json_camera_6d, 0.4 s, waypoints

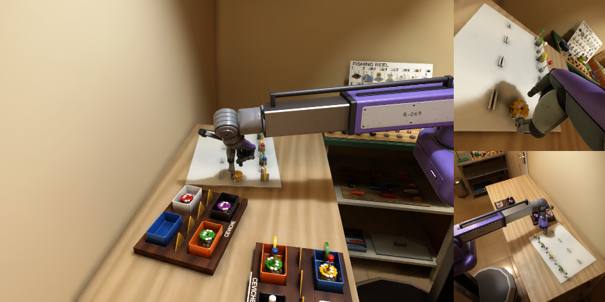R 34 54 1081, -1 89 46, 46 -40 79, 26, tips 15 17 122, 15 79 123, 6 36 86, -8 32 78, -18 32 70. Base. Camera 599, 1 -89 -46
{"arm": {"position": [0.034, 0.054, 1.081], "rotation": [-0.890, -0.214, 0.403, 0.456, -0.404, 0.793], "gripper": 0.026, "thumb": [0.015, 0.017, 0.122], "index": [0.015, 0.079, 0.123], "middle": [0.006, 0.036, 0.086], "ring": [-0.008, 0.032, 0.078], "little": [-0.018, 0.032, 0.070]}, "base": [0.000, 0.000, 0.000]}

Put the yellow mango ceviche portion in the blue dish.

{"arm": {"position": [0.033, 0.058, 1.084], "rotation": [-0.872, -0.231, 0.432, 0.490, -0.397, 0.776], "gripper": 0.026, "thumb": [0.015, 0.017, 0.122], "index": [0.015, 0.079, 0.123], "middle": [0.006, 0.036, 0.086], "ring": [-0.008, 0.032, 0.078], "little": [-0.018, 0.033, 0.071]}, "base": [0.000, 0.000, 0.000]}
